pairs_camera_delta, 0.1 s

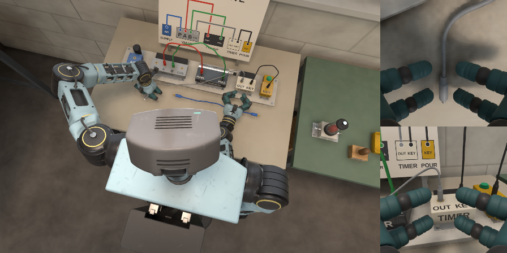R 227 -157 1119, 37 -89 26, 93 36 -10, 23, tips 19 -19 109, 19 20 109, -19 20 109, -19 -20 109. L -202 -167 1223, -1 28 96, 83 54 -15, 22, tips 19 19 109, 19 -19 109, -19 -19 109, -19 19 109. Base. Camera 1136, 0 -27 -96

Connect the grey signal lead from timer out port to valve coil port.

R: position x=+0 y=+0 z=+0 rotation rx=+0.0 ry=+0.0 rz=+0.0 thumb thumb_x=+0 thumb_y=+0 thumb_z=-1 index index_x=+0 index_y=+0 index_z=+0 middle middle_x=+0 middle_y=+0 middle_z=+0 ring ring_x=+0 ring_y=+0 ring_z=+0 | L: position x=+0 y=+3 z=+12 rotation rx=+0.4 ry=+0.0 rz=-0.5 grip=+1 thumb thumb_x=+0 thumb_y=+1 thumb_z=-1 index index_x=+0 index_y=+0 index_z=-1 middle middle_x=+0 middle_y=+0 middle_z=-1 ring ring_x=+0 ring_y=+0 ring_z=-1 | base forward=+0 left=+0 turn_left=+0.0
